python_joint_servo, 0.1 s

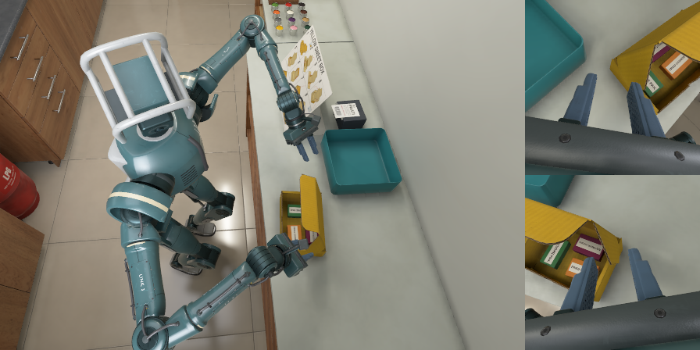R joints 79 65 -68 115 83 -56 6, 520 -196 232, 57 48 -67, 68 -73 6, 36. L joints 127 54 -123 121 84 -42 32, 495 150 225, 55 -37 -75, -61 -79 -5, 36. Torso joints 349. Base. Camera 398 -492 1142, -5 49 -87, 98 20 6
right.servo_j([1.379, 1.141, -1.183, 2.009, 1.447, -0.973, 0.101])
right.gripper.move(0.036)
left.servo_j([2.219, 0.943, -2.140, 2.108, 1.459, -0.740, 0.562])
left.gripper.move(0.036)
torso.move(0.349)
base.move(0.000, 0.000, 0.000)

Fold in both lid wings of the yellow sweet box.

right.servo_j([1.400, 1.128, -1.166, 1.910, 1.566, -1.027, -0.070])
left.servo_j([2.280, 0.925, -2.123, 2.263, 1.238, -0.823, 0.969])
